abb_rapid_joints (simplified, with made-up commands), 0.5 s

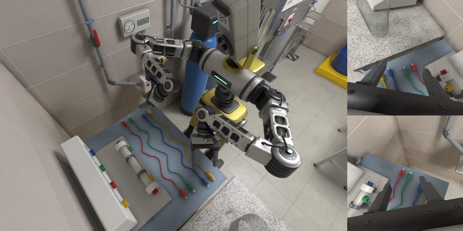R joints 103 38 -101 127 -113 115 137, 414 -218 213, 44 -55 -71, -80 -60 -3, 62. L joints 103 36 -100 127 -113 115 137, 414 210 212, 44 54 -72, 79 -61 3, 79. Torso joints 453. Base. Camera 693 303 911, -40 -42 -82, -76 65 4
T_ROB_R: MoveAbsJ [103.4,37.5,-100.8,126.8,-113.2,115.1,137.1], v10, fine, tool0;
T_ROB_R: g_MoveTo 62.3;
T_ROB_L: MoveAbsJ [102.7,36.4,-99.8,126.5,-113.0,115.2,136.7], v10, fine, tool0;
T_ROB_L: g_MoveTo 79.3;
Set_torso [452.9];
Set_base [0.0,0.0,0.0];

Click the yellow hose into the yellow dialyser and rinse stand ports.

T_ROB_R: MoveAbsJ [104.2,34.6,-118.0,125.4,-104.5,107.5,163.7], v200, fine, tool0;
T_ROB_R: g_MoveTo 46.3;
T_ROB_L: MoveAbsJ [103.6,32.6,-117.1,124.8,-103.9,107.4,163.8], v200, fine, tool0;
T_ROB_L: g_MoveTo 46.2;
Set_base [0.0,-0.1,0.0];
